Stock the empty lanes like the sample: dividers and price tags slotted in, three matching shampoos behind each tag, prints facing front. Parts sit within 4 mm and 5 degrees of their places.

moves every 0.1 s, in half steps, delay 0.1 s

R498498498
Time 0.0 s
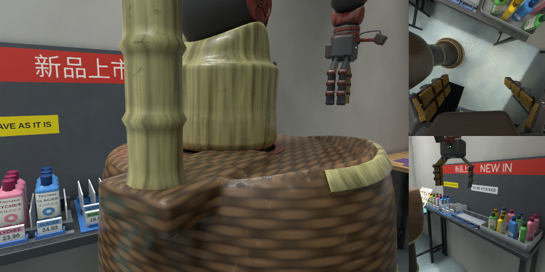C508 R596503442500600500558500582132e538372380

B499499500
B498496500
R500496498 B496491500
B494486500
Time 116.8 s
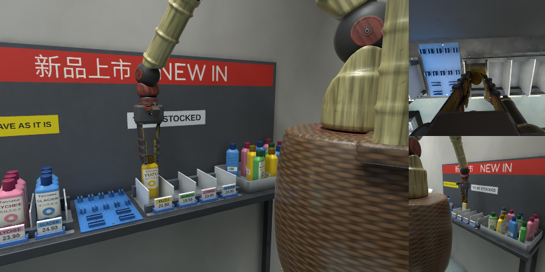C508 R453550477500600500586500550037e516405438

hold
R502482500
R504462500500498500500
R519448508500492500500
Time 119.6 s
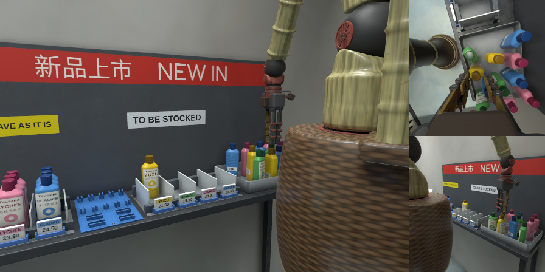C508 R567540519499600500465500594038e577387456

R504508498
hold
hold
hold
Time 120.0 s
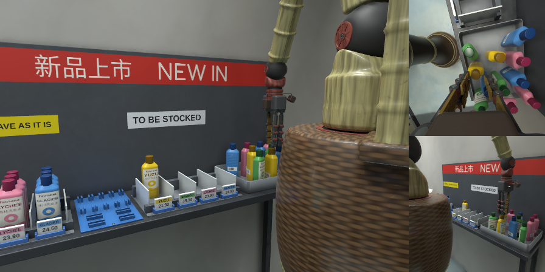C508 R568542519500600500464500593038e577388458

hold
hold
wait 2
R499498494
hold
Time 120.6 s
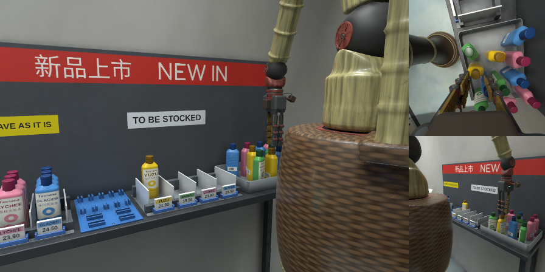C508 R568542519500600500464500593038e577388458

R498498496
hold
hold
R501514494
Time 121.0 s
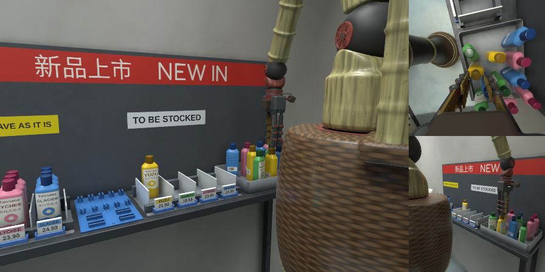C508 R567542519500600500464500593038e577389458

R499530492500502500500
R499536492
R500528498
R500516496
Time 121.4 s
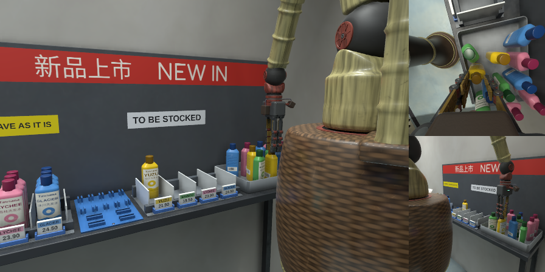C508 R567549518500600500465500594038e576392461

hold
hold
hold
R500496498500500500481
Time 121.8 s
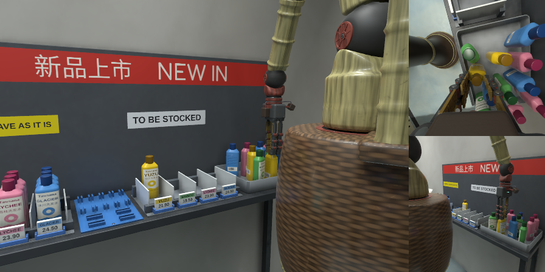C508 R567550518500600500465500594038e576393462

hold
hold
hold
hold
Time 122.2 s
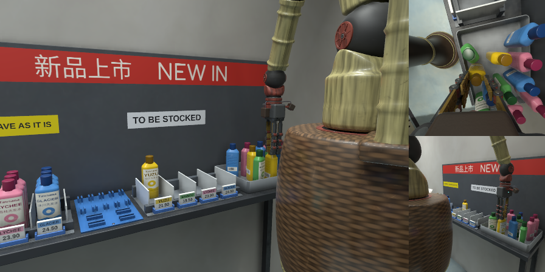C508 R567550518500600500465500594037e576393462

hold
hold
hold
hold
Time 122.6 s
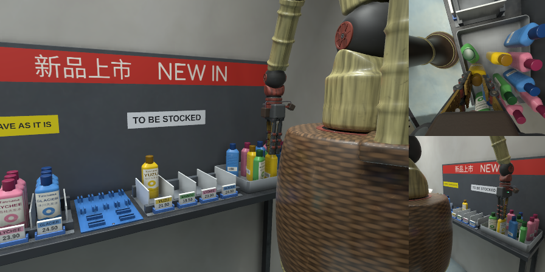C508 R567550518500600500465500594025e576393462

R500498496500500500493
R500492496
R500472496
R502444498
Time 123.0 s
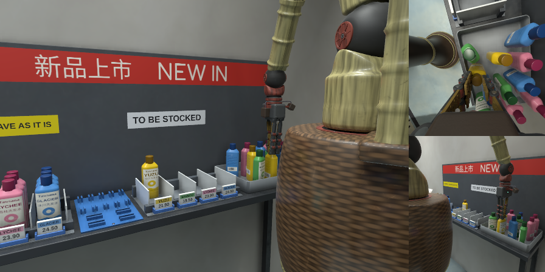C508 R567549518500600500465500594025e576392461

R502416498
R500398496
R496386498500502500500
R490382495500504500500
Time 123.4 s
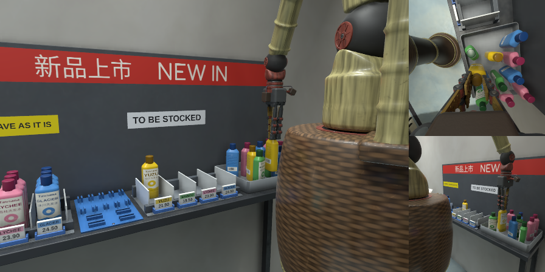C508 R567529518500600500465500594025e578381449

R477386490500508500500
R460392482500514500500
R437414468498524500500
R417434460498530500500
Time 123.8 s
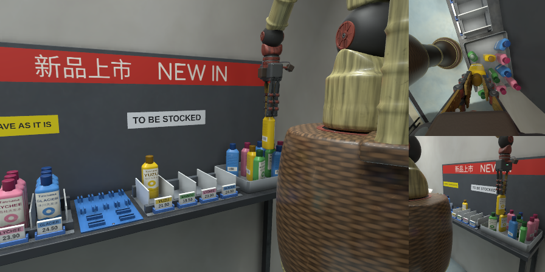C508 R559508514500600500475500597025e577372436

R402462452500534500500
R396480452500538502500
R397494448500540502500
R396496450500540502500
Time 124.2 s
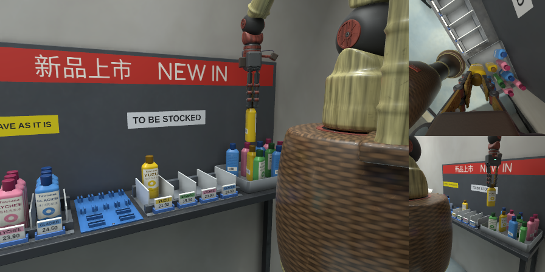C508 R538504505501600500502500600025e571370429

R395496448500538502500
R395496448500538502500
R395496448500540502500
R394496450500540502500
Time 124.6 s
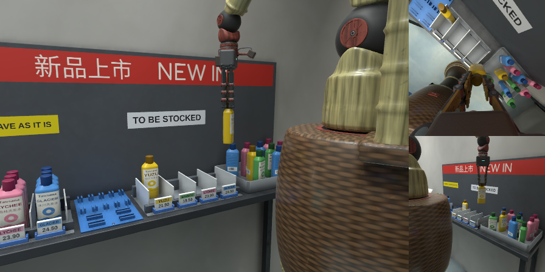C508 R516504494501600500529499596025e564370426

R394496450500538502500
R394498450500538502500
R394498450500540502500
R394496450500540502500
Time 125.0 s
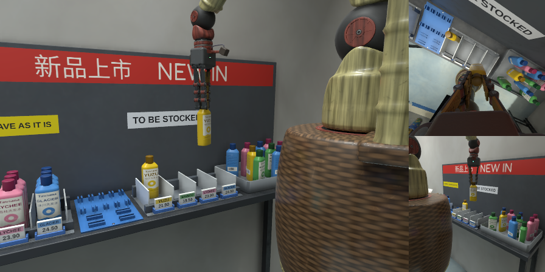C508 R497504485501600500552499586025e557371425

R394496450500540504500
R396502450500538504500
R400516452500538502500
R406534457500536502500
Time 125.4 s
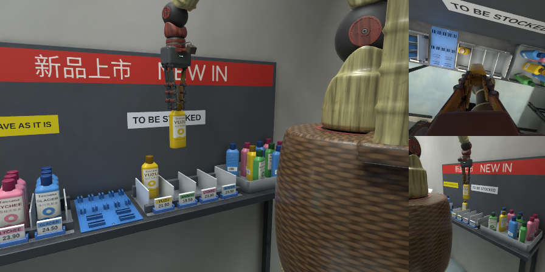C508 R472505474501600500576499565025e543376424

R423562464500530502500
R442584472500522502500
R466594483500514502500
R483592490500508502500
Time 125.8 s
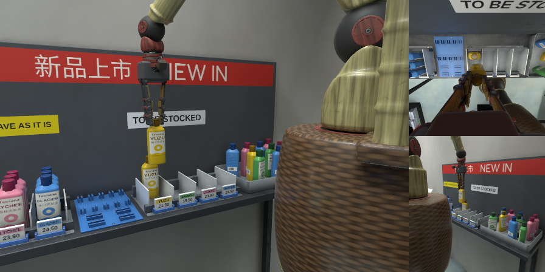C508 R459521468501600500586499551025e529385427

R496580496
R502566498
R504548500
R502532500
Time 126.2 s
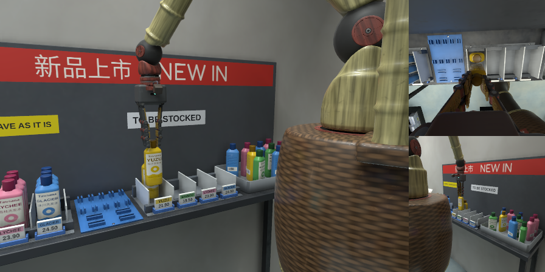C508 R458536467501600500587499550025e523393430

R502514500
hold
hold
hold
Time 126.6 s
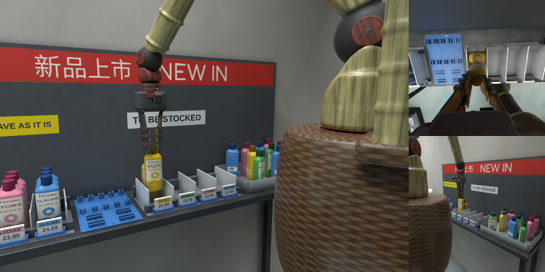C508 R458539467501600500586500550025e522394431

hold
hold
R504496502
R506496505
R506496503
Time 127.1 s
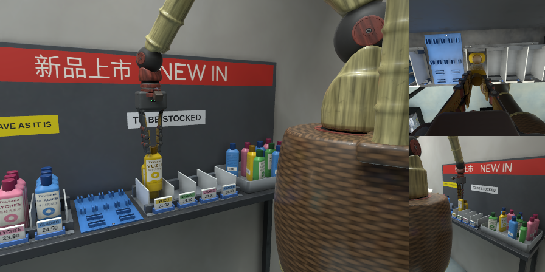C508 R458539468501600500586499550025e522394431

hold
hold
R502508502
R499522506
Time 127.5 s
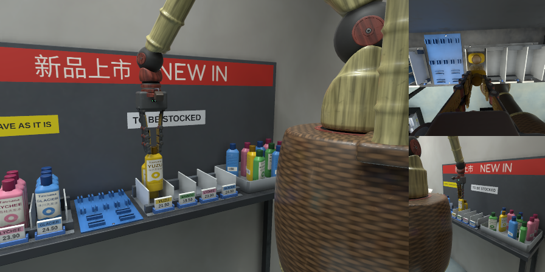C508 R458539468500600500586500550025e522394431

R501532506
R501532506500500502500
R504530502
R502522500
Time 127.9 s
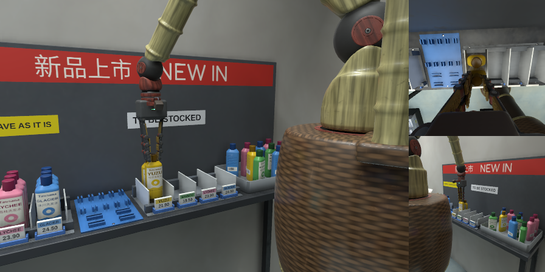C508 R457547469500600500586500550025e519399433

R504514498
R502506500
R502500500
hold
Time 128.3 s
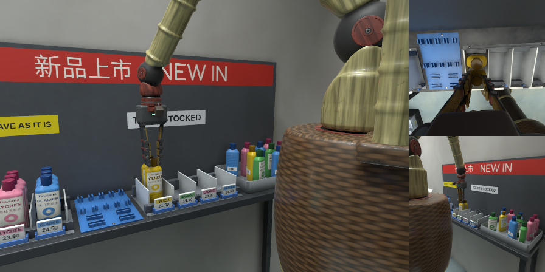C508 R457550469500600500586500550025e518401434

hold
R502496500
hold
hold
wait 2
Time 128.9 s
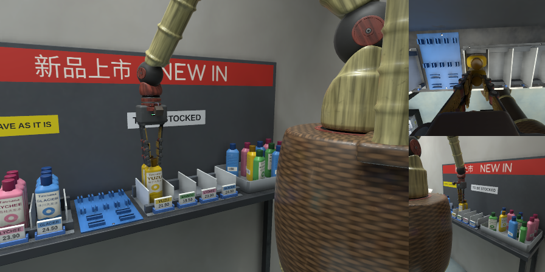C508 R457550469500600500586500550025e518401434

hold
hold
hold
R504496500500500500513
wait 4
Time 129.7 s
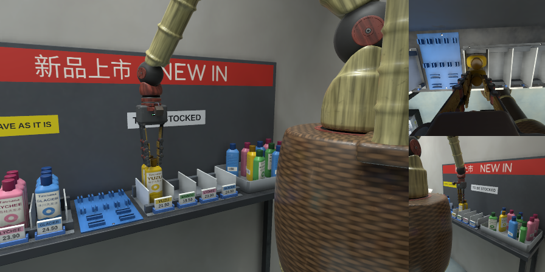C508 R457550469500600500586500550035e518401434

hold
R502492500
R502474500
R508452503
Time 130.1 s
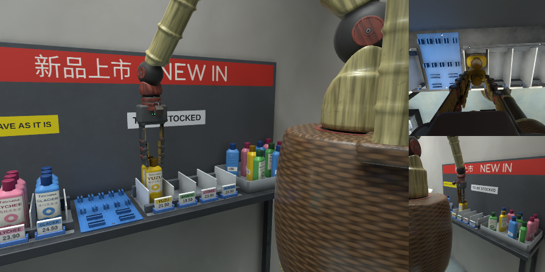C508 R457548469500600500586500550038e518400434

R527438517500492500500
R551440531500482500500
R576458548500472500500
R591478557498466500500
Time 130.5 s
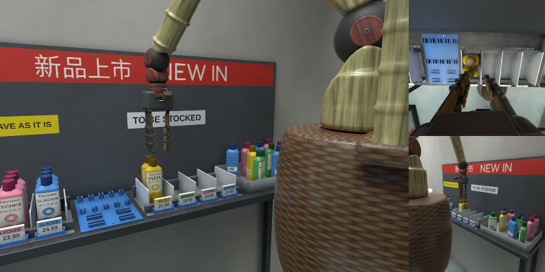C508 R464537473499600501582500558038e525393433

R596492564498462498500
R594496565500462498500
R597498562500462498500
R597496560502462500500
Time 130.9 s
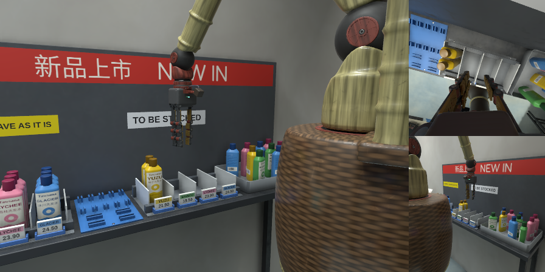C508 R483536486500600500563501577038e535389439

R597498560502462498500
R596498562502462498500
R596498562500462498500
R597498562500462498500
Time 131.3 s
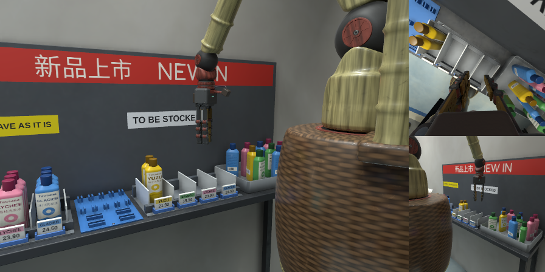C508 R503536499499600500540500592038e545388445

R595498561500462498500
R595498561502462498500
R595498561502462498500
R595498561502462498500
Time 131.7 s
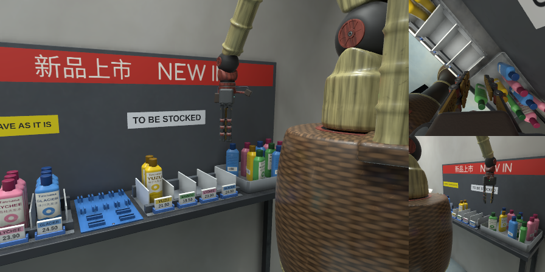C508 R526536514499600499510501600038e557388453

R595500559502462498500
R591502557502462498500
R581508552500466498500
R566514541500474498500
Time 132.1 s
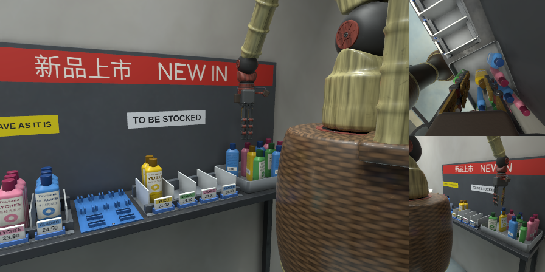C508 R545537527499600499483500599038e566390460

R540522524502484498500
R517524510502492498500
R502516500
hold
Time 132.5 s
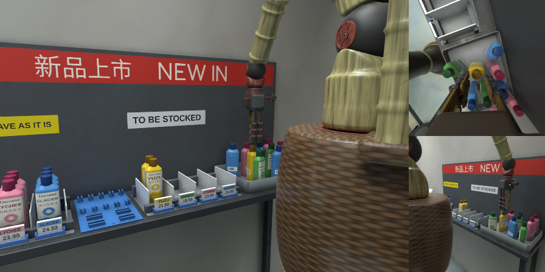C508 R550542531500600499475501597038e568394464

hold
R502496496
hold
hold
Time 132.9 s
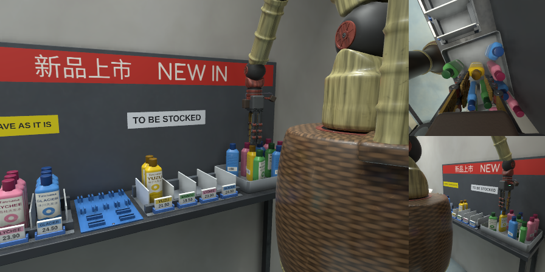C508 R550542530500600500475500597038e568394464

hold
hold
R498496496
R497496494
hold
